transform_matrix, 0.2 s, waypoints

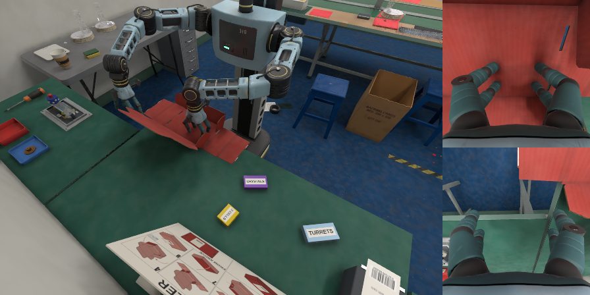R 609 -274 856, 14 -1 -99, 2 100 0, 112, tips 19 -66 131, 19 66 131, -19 66 131, -19 -67 131. L 506 49 817, 0 0 -100, 2 100 0, 55, tips 18 36 131, 19 -35 131, -19 -35 131, -19 35 131. Base. Camera 968 498 1489, -51 -36 -78, -56 83 -1
right matrix: -0.991 0.020 0.135 0.609 0.019 1.000 -0.008 -0.274 -0.136 -0.005 -0.991 0.856; gripper: 0.112; thumb: 0.019 -0.066 0.131; index: 0.019 0.066 0.131; middle: -0.019 0.066 0.131; ring: -0.019 -0.067 0.131
left matrix: -1.000 0.019 0.003 0.506 0.019 1.000 0.002 0.049 -0.003 0.002 -1.000 0.817; gripper: 0.055; thumb: 0.018 0.036 0.131; index: 0.019 -0.035 0.131; middle: -0.019 -0.035 0.131; ring: -0.019 0.035 0.131
base: 0.000 0.000 0.000

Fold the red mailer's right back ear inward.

right matrix: -0.988 0.020 0.153 0.618 0.019 1.000 -0.007 -0.265 -0.153 -0.004 -0.988 0.853; thumb: 0.019 -0.067 0.131; index: 0.019 0.066 0.130
left matrix: -1.000 0.019 -0.001 0.505 0.019 1.000 0.000 0.050 0.001 0.000 -1.000 0.806; gripper: 0.065; thumb: 0.018 0.038 0.131; index: 0.019 -0.043 0.132; middle: -0.019 -0.043 0.132; ring: -0.019 0.042 0.132
